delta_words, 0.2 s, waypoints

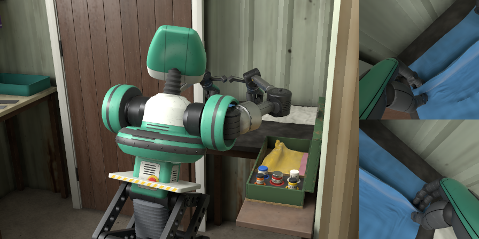R 331 691 2010, 0 100 -1, 31 1 95, 8, tips 15 38 125, 23 67 125, 7 56 126, -10 40 66, -21 39 60. L 153 692 2079, -1 100 -1, -45 -1 -89, 5, tips 15 -35 125, 25 -51 126, 6 -59 126, -10 -40 66, -21 -39 59. Base. Camera 1487, -1 34 94, 100 3 0

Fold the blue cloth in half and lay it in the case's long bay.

R down 2 near 1 tipaway 0 close 8t500507499i500500500m500499499r500500500l500500500 L down 1 close 5t500494500i499505498m500505500r500500500l500500500 B500500500
